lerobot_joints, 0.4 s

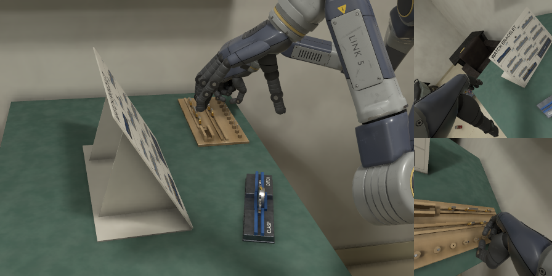R joints 68 42 -70 87 23 -67 24, 536 -389 44, -1 -4 -100, 95 -31 0, 3, tips 17 34 107, 18 60 107, 6 43 74, -10 40 66, -21 39 60. L joints 60 71 -35 111 62 -115 23, 437 321 342, 0 0 -100, -100 0 0, 96, tips 15 12 123, 21 -106 124, 4 -106 125, -13 -107 122, -28 -104 102. Torso joints 589. Base. Camera 370 1132 676, 13 -89 -44, -99 -16 3
{"right_j1.pos": 68.3, "right_j2.pos": 41.6, "right_j3.pos": -70.2, "right_j4.pos": 87.2, "right_j5.pos": 22.9, "right_j6.pos": -67.4, "right_j7.pos": 24.2, "right_grip.pos": 3, "right_thumb_x.pos": 17.4, "right_thumb_y.pos": 33.6, "right_thumb_z.pos": 106.6, "right_index_x.pos": 18.1, "right_index_y.pos": 59.9, "right_index_z.pos": 107.4, "right_middle_x.pos": 6.5, "right_middle_y.pos": 43.2, "right_middle_z.pos": 73.7, "right_ring_x.pos": -9.9, "right_ring_y.pos": 40.1, "right_ring_z.pos": 65.6, "right_little_x.pos": -21.3, "right_little_y.pos": 39.0, "right_little_z.pos": 59.5, "left_j1.pos": 59.9, "left_j2.pos": 71.2, "left_j3.pos": -35.0, "left_j4.pos": 111.3, "left_j5.pos": 62.5, "left_j6.pos": -114.7, "left_j7.pos": 23.0, "left_grip.pos": 100, "left_thumb_x.pos": 15.0, "left_thumb_y.pos": 12.0, "left_thumb_z.pos": 123.1, "left_index_x.pos": 21.1, "left_index_y.pos": -105.7, "left_index_z.pos": 124.2, "left_middle_x.pos": 4.0, "left_middle_y.pos": -106.2, "left_middle_z.pos": 125.3, "left_ring_x.pos": -12.5, "left_ring_y.pos": -106.9, "left_ring_z.pos": 121.5, "left_little_x.pos": -28.1, "left_little_y.pos": -104.4, "left_little_z.pos": 102.2, "t1.pos": 588.8, "forward.pos": 0.0, "left.pos": 0.0, "turn_left.pos": 0.0}

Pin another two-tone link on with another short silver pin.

{"right_j1.pos": 68.1, "right_j2.pos": 41.4, "right_j3.pos": -70.2, "right_j4.pos": 87.0, "right_j5.pos": 22.7, "right_j6.pos": -67.2, "right_j7.pos": 24.3, "right_grip.pos": 3, "right_thumb_x.pos": 17.3, "right_thumb_y.pos": 33.7, "right_thumb_z.pos": 106.5, "right_index_x.pos": 17.9, "right_index_y.pos": 59.7, "right_index_z.pos": 107.3, "right_middle_x.pos": 6.4, "right_middle_y.pos": 43.4, "right_middle_z.pos": 73.6, "right_ring_x.pos": -9.9, "right_ring_y.pos": 40.0, "right_ring_z.pos": 65.6, "right_little_x.pos": -20.7, "right_little_y.pos": 38.9, "right_little_z.pos": 59.7, "left_j1.pos": 59.9, "left_j2.pos": 71.2, "left_j3.pos": -35.0, "left_j4.pos": 111.3, "left_j5.pos": 62.5, "left_j6.pos": -114.7, "left_j7.pos": 23.0, "left_grip.pos": 100, "left_thumb_x.pos": 15.0, "left_thumb_y.pos": 12.0, "left_thumb_z.pos": 123.1, "left_index_x.pos": 21.1, "left_index_y.pos": -105.7, "left_index_z.pos": 124.2, "left_middle_x.pos": 4.0, "left_middle_y.pos": -106.2, "left_middle_z.pos": 125.3, "left_ring_x.pos": -12.6, "left_ring_y.pos": -106.9, "left_ring_z.pos": 121.5, "left_little_x.pos": -28.2, "left_little_y.pos": -104.4, "left_little_z.pos": 102.2, "t1.pos": 588.8, "forward.pos": 0.1, "left.pos": 0.0, "turn_left.pos": 0.0}
